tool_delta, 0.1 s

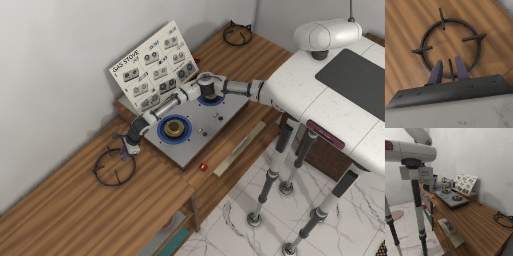R -408 1380 717, -52 83 -22, -40 0 92, 30. Base. Camera 2263, -5 85 53, 100 6 0

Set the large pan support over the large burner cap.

R494501515500500500500 B500500500
